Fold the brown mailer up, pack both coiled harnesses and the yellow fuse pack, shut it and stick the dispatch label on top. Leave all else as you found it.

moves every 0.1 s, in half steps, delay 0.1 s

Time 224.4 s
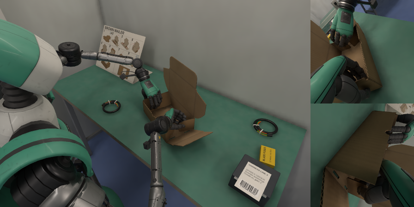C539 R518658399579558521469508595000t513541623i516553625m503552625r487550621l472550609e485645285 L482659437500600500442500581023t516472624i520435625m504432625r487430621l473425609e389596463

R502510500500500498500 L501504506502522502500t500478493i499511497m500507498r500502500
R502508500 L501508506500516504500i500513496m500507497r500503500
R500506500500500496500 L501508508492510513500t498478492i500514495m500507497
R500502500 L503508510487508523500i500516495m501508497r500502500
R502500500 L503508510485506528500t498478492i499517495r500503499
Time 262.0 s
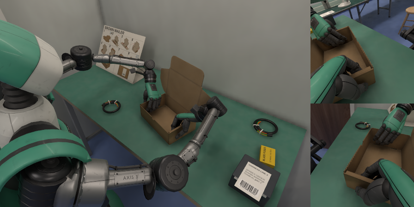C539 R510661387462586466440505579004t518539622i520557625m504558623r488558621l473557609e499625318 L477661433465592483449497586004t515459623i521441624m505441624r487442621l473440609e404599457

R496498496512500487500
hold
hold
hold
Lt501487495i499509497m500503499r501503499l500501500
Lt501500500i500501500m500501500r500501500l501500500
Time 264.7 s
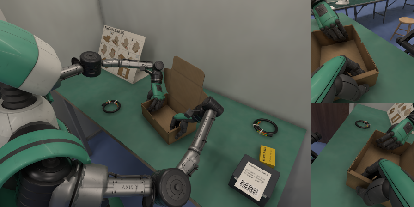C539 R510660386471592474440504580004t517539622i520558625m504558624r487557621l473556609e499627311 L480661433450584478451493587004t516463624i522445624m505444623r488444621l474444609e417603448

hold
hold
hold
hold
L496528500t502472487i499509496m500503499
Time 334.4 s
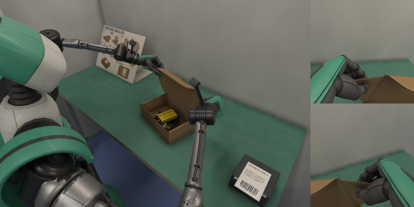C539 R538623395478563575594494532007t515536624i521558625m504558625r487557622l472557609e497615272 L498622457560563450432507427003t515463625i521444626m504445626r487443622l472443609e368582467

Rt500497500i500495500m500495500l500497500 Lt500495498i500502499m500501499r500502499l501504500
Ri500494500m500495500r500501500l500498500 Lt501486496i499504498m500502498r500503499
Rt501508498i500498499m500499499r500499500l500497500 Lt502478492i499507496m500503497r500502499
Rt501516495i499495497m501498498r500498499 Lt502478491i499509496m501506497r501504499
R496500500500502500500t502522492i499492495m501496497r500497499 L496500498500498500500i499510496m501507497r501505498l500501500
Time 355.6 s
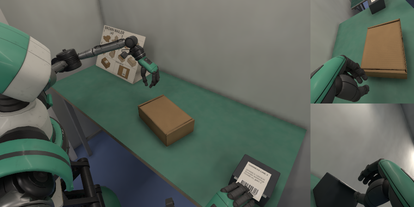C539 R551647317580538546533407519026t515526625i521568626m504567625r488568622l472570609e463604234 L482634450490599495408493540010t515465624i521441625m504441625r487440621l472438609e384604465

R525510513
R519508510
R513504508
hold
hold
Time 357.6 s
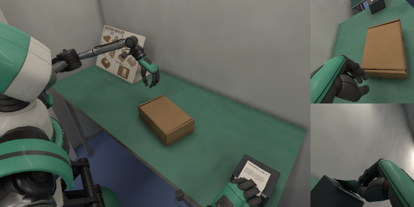C539 R559643321581538546533407519000t516542624i521552625m504553624r488550621l472551609e466608236 L482634450490599495409493540010t515465624i521441625m504441625r487440621l472438609e384604465

R514458516
R518452518i498486494
R520448522t501519492
R519444526
R516442532
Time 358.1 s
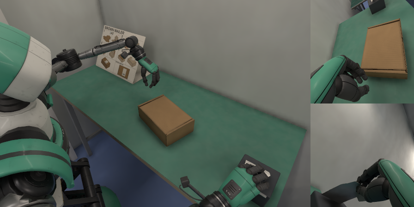C539 R563631326581538546533407519000t516541624i524550625m505554625r487549620l473549609e467606237 L482634450490599495409493540010t515465624i521441625m504441625r487440621l472438609e384604465

R507444541i495489495m500493497
R475468559500502500500e516508514
R443490576500504500500e520516520
R427502586500506500500e523530527
R425502588500506500500e526540537
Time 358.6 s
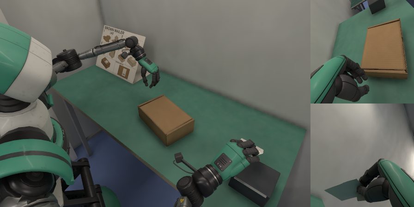C539 R559623339581538545533407518000t514542624i519551625m504553625r487549620l473549609e471608240 L482635450490599495409493540010t515465624i521441625m504441625r487440621l472438609e384604465

R425506588500504500500e527546543
R427504588500504498500t504519493i501487495m500493496e528550552
R427504588500504498500e529554562
R425502588500504500500e528556572
R425504586500504500500e523558579
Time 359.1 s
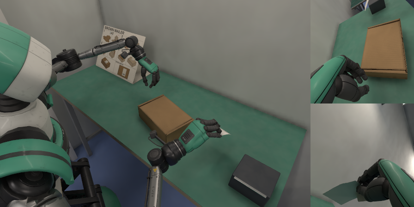C539 R539624362583537541533407516000t515542624i523551626m504553625r487548620l473549609e478621253 L482634450490599495409493540010t515465624i521441625m504441625r487440621l472438609e384604465

R425504588500504500500e520558589
R427502588500504500500e515554598
R425502588500504500500e508550604
R425502586500504498500e500546607
R425502586500506498500e491540610
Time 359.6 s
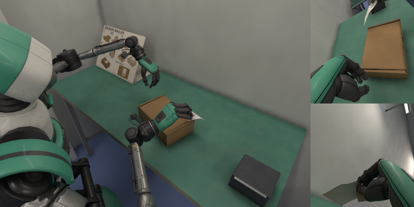C539 R519624384585538537535407515000t515542624i524550626m504553625r487548620l473549609e482635277 L482634450490599495409493540010t515465624i521441625m504441625r487440621l472438609e384604465

R425504588e485534613
R425502588500504500500t504519492i496487494e477526612
R425504586500504500500e469520611
R430502580500504500500e466512601
R456502549
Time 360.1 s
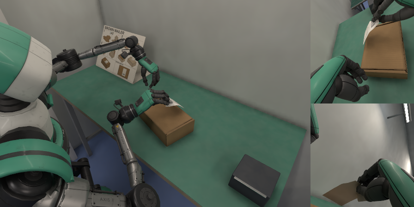C539 R500625407587537533535407513000t515542624i523551626m504553625r487548620l473549609e477644307 L482634450490599495409493540010t515465624i521441625m504441625r487440621l472438609e384604465

R484498518
R500498500
hold
R500500498
hold
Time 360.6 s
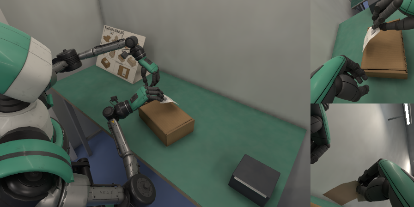C539 R494625413587537532535407513000t515542624i522551626m504553625r487548620l473549609e474644315 L482634450490599495409493540010t515465624i521441625m504441625r487440621l472438609e384604465

hold
R500502498
Rt505518493i497486494m501492496r501499500
hold
hold
R500512498500508500500 L521500474
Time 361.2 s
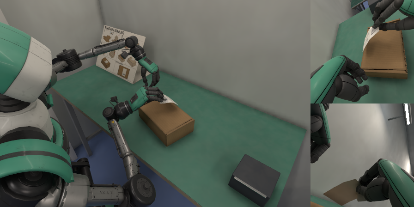C539 R494626413587537532535407513000t515542624i518551626m505552625r488548620l473549609e474645314 L482634450490599495409493540010t515465624i521441625m504441625r487440621l472438609e384604465

R501526494500516500500 L543498447
R499534492500516500500i503486494m500496497r499501500 L554498434
R495534491 L556496436
R491534493500504500500 L554496436e559496481
R489534493t500518492 L552498436e557494479
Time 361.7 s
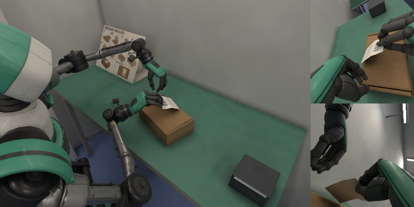C539 R494631412589538524536407510000t518541624i521551626m505551624r488548620l473549609e471647316 L491634439490599495409493540010t515465624i521441625m504441625r487440621l472438609e395605462

R489532493 L552504436e555498474
R491532493 L552514436e554502472
R491534493 L547528441
R491532493 L538540448
R493518495t498518493i496486494 L522544468
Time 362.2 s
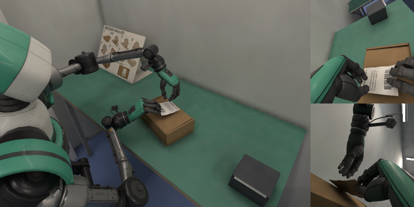C539 R491640410590538523536407509000t519541624i523551626m505552624r487549620l473549609e468650315 L505636423490599495409493540010t515465624i521441625m504441625r487440621l472438609e410605455

R496506500 L507542489
L498534498
L498526500
L498524502500498500500
Rt501514495i501490496m500496499 L498526502m500498502
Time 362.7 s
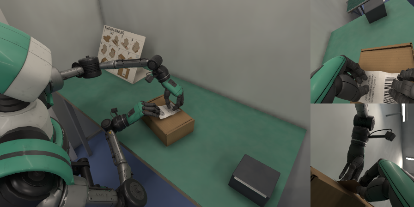C539 R490644409590538523536407510000t516541624i519551625m505551624r487549620l473549609e467651314 L509646417491599495409493540009t515465624i521441625m504442624r487440621l472438609e412609453

Rt500505499i501497499m500499500 L498526504
Rt500499500i500501500m500500499r500501500 Li499498501m499496503r500499500
R502502500i499502500m500501499r500502500l500502500 L496526504m499495503
Rt500499499i499502500m500502499r500503500l500503500 Li499496502m499493504
Rt500498499i499503500m500503500r500503500l500504500 Lr500499501
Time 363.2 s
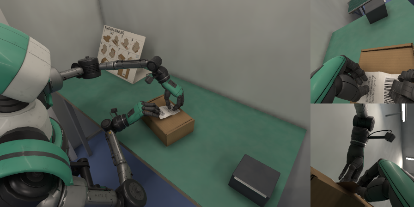C539 R490643409590537523536407509000t516538625i519551625m505553623r487550620l473549609e467651314 L510646417492600495408495539007t515466625i521443624m504445623r487441621l472438609e412610453

Rt499495500i499507500m500506501r500507500l500506500 Li500495502m500492505
Rt499488500i500513500m500512502r500512501l499513500 Lm500491505
Rt498486499i502513500m500512501l500516500 Lm500490505
Rt498488499m500508501r500510501 Li500494502
Rt498491499l500507500 Lm500489505
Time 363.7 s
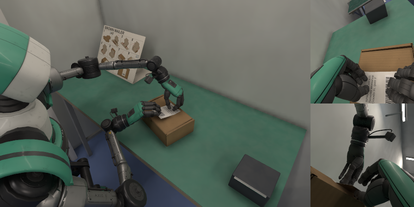C539 R490643409590537523536407509020t516529624i519563625m505564625r487562621l472563609e467651314 L510646417493600495408495539007t515466625i521443625m504444624r487440622l472438609e412610453

Rt498491499i501501500 Li500493502m500488505
Rt498492500 Li501493501r500500499
Rt498492500r500501500 Lm500487505
Rt498492501 Li501493501m500487505
Li500493502m500486506
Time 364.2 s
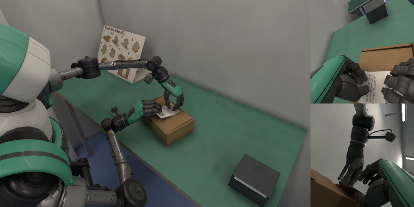C539 R490643409590538523536407509026t515526623i521567625m505567625r487567621l472570609e468651314 L509646417492600495408495539008t515466625i521442625m504443624r487440621l472438609e412610453

Rt499492501 Li500493502r500500501
Rt499492501 Lm499485507
R498510500
R491510495t499492501 Lm499485507
R483510492t499492501e500502496 Li500493503m499484507
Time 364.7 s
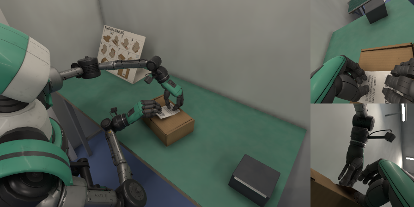C539 R490643409590538523536407509026t515526624i521567625m505567625r487568621l472570609e468651314 L509646417492600495408495539009t515466625i521441625m504443624r487440622l472438609e412610453

R475508489t498492501
R468508484 Lm499482507
R460506479t496492500e482518484 Li501491502
R457500473498496502500t494491500e477524473 Li501490502m499481507
R474496465493490505500e495516453 Li501490502m499481507
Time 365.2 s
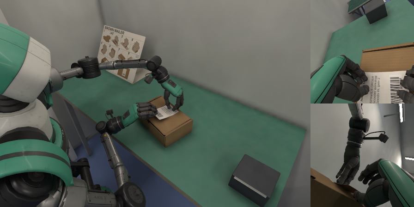C539 R485643405590537523536407509025t516527625i521567625m505567625r487568621l472570609e467652312 L509646417492600495408495539008t515466625i521443625m504443624r487440622l472438609e412610453

R500492462489480509500t499501501i500497500m499497500r500498500l500497500
R520492470486474514500t501507500i500495500m499495500r500495500l500495500
R529494479486472516500t502509499i500495500m500495500l500495500
R534498484486470516500t502506499i500498500m500499500r500495500l500496500
R534498486486468516500t502508498i500498499m500499499
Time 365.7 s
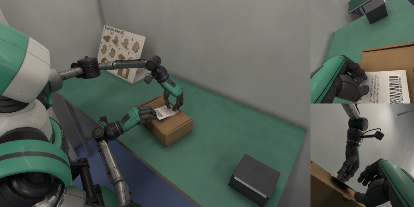C539 R484641398581548535541412524021t514527625i521563625m504563625r487564621l472565609e471652297 L509646417493600495408495539011t515466625i521440626m504441625r487440622l472438609e412610453

R536498486486470516500t501502500i500499500m500498500 Li500494501
R536498486486470516500t500501500i500499500m500499500 Lm499482507
R536498486486470516500t500507498i500495499m500498499e532442431
R534498488486470516500t500501500i500499500m500499500e530436435
R536498488486470516500t500503500i500499500m500499500 Li500495501m498482507
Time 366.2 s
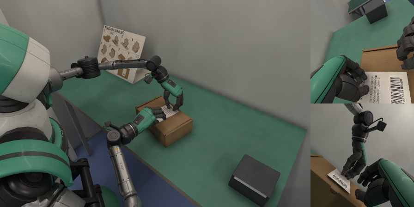C539 R492641394559565549542424550010t515535623i521559625m504561624r487561621l472563609e479640278 L509646417493600495408495539011t515466625i521439626m504441625r487440622l472438609e412610453

R536498488486470516500t501507498i500497499m500498500 Li500496501
R536498488486468518500t500499500i500500501m500500501
R536500488486468518500t500497501i500502500
R538500488486470518500t499494502i500503501 Li501497501
R538500488486472516500i500502500m500501500 Lm499481507
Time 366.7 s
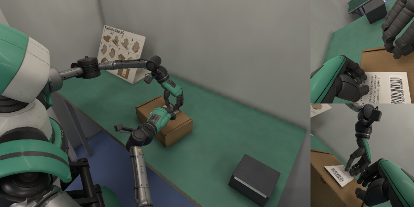C539 R498640391537577553536436568009t516536623i521559625m504560626r487561621l472563609e484623264 L509646417493600495408495539011t515466625i521439626m504441625r487440622l472438609e412610453

R533508490488474515500
R527520493490478513500 Li501497501
R518528498 Li501498501
R510532499498496504500
R504536500 Li500498501
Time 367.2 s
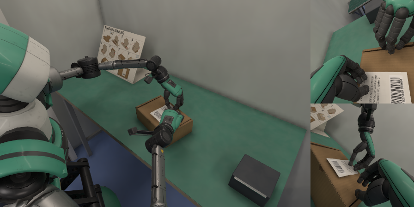C539 R504644389517585550526447580013t515533624i521561625m504561626r487561621l472563609e486612260 L509646417493600495408495539010t515466625i521440626m504442625r487440622l472438609e412610453

R504534502 Li500498501
R504530502
Rt500493502 Li500499500
Rt500489504
Rt500487504 Li500499500m500481507
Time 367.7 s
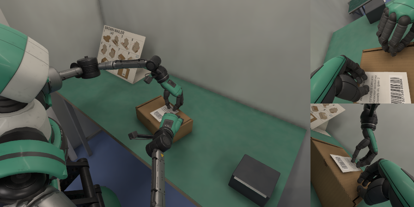C539 R503647388517584551526446580004t515542621i521561625m504561626r487561621l472563609e485613259 L509646417493600495408495539011t515466625i521439626m504441625r487440622l472438609e412610453

Rt500485505 L502528502499498506500i501500500
Rt500483505 L509522495499486506500i500501500
Rt500481505 L512516485497474506500
Rt501480504 L497514475498472504500
Rt501479504 L479514469498476504500
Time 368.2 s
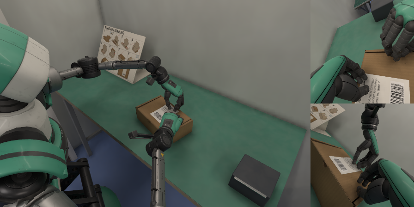C539 R504647388517584551526446580006t515540623i521561625m504561626r487561621l472563609e485613259 L510645415493600494404495527011t515466625i521440626m504440626r487440622l472438609e412609453

Rt501477504 L466516468497482506500e480498514
Rt500476504 L459520469497486506500m500489504
Rt500475504 L457522469499486506500
Rt500474504 L457522471499486506500m501497502
Rt500474504 L455524469497486508500m501501501
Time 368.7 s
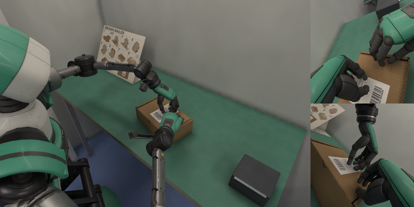C539 R504646388517584551526446580008t516538623i521561625m504561626r487561621l472563609e485613259 L502644407496600494401496511019t515466625i521440626m503423631r487440622l472438609e408608456

Rt500473504 L455524473497486510500m502507500
Rt499472504 L454524478497486510500m502511499
Rt499471504 L455524489497488510500m501514498
Rt499470504 L457522509m501516497
Rt499469503 L462518528m500514497
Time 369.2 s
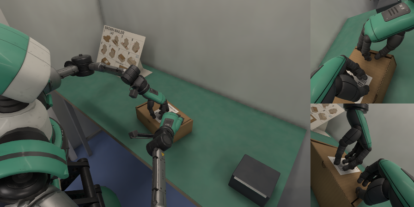C539 R504646388517584551526446580009t516537623i521561625m504561626r487561621l472563609e485613259 L491645401496600492400496499015t515466625i521440626m504431630r487440622l472438609e403609458

Rt499468503 L481514538m500511496
L505512541m500507497
Rt499468503 L526508537m500503497e500492500
L538506533
Rt498468503 L543506531m499497500
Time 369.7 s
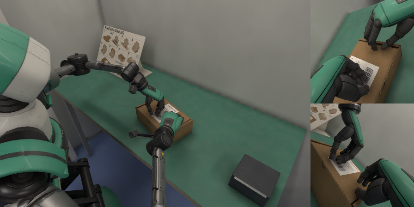C539 R504646389517584551526446580010t516536623i521561625m504561626r487561621l472563609e485613259 L489647409493599491400493499007t515466625i521442625m505446624r488440622l472438609e397609461

Rt498467503 L543506531i500498500m499495502
L542506533
L545506531i500496501m500497501r500498500
Rt499467502 L545506531i500496501m500496502
R504528500 L543504529m500495502
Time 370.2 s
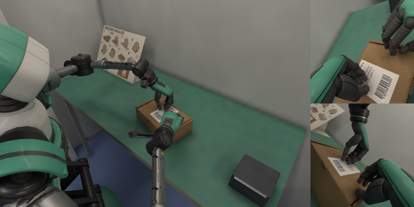C539 R504646389517584551526446580010t515536624i521561625m504561626r487561621l472563609e485613260 L500646418493599491400493499007t515466625i521443625m504444624r488441621l472438609e402608458

R506514501498500502500 L528480521m500494503r500498501
R506496501 L506454515t500503500i500493502m500491503r500497500l500497500
R504482498498498502500 L471442523t500508500i500492500m500490500r500492500l500492500
R503470494t498472499i500504500m500503500r500504500l500504500e506468497 L439446535t500513500i500488500m500488499r500491500l500488500e442474531
R510460485494498501500t498477497i500509500m500509500r500510500l501509500 L420458547t500515500i500488499m500488499r500489500l500486500
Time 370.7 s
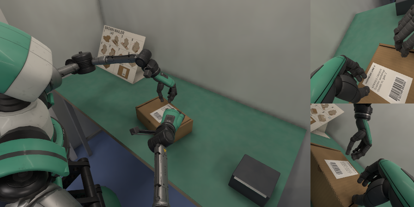C539 R505643389516585551525447581027t516519627i521561625m504561626r487561621l472563609e486611260 L502639423493599491400493499018t515468625i521435626m504435626r488437621l472435610e404606458

R523448475490498503500t499484496i500514500m500513500r500510500l500511500 L411464554500500500500r500490500l500490500
R539446456485498504500t500506499i500512500m500512500r500511500l500512500 L409468558
R549448443481500506500t501517500r500508500 L409468556
R554448436479500508500t501519501 L409468554
R549452439479500508500 L416470550
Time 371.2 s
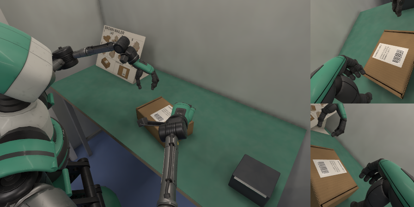C539 R514630378513591540526458587052t515509624i521576625m504576626r487576621l472578609e485597255 L477628438494599491400494499045t515483625i521423625m504423625r488423622l472421610e380601466

R531470463 L446482534
R512490487496500504500t500502500
R502502498498500502500 L498502502
hold
hold
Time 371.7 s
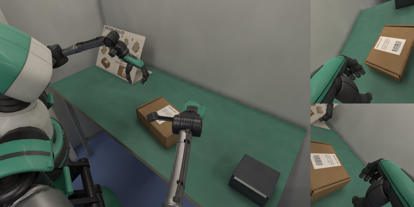C539 R519625371510594533527466590045t515517625i521577625m504576626r487577621l472579609e483594253 L468625443493599491400493499045t515483625i521423625m504423625r488423622l472421610e368599466

hold
hold
hold
hold
R500500500
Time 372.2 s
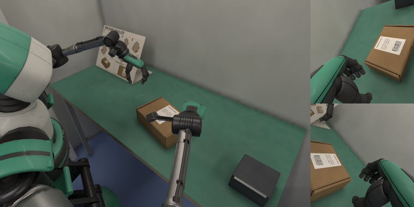C539 R519625371510594533527466590045t515517625i521577625m504576626r487577621l472579609e484594253 L468625443493599491400493499045t515483625i521423625m504423625r488423622l472421610e368599466

hold
hold
hold
hold
hold
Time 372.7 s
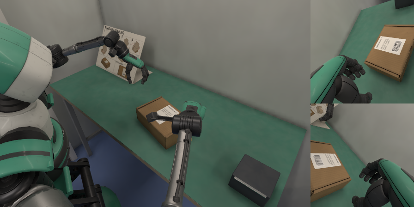C539 R519625371510594533527466590045t515517625i521577625m504576626r487577621l472579609e484594253 L468625443493599491400493499045t515483625i521423625m504423625r488423622l472421610e368599466

done
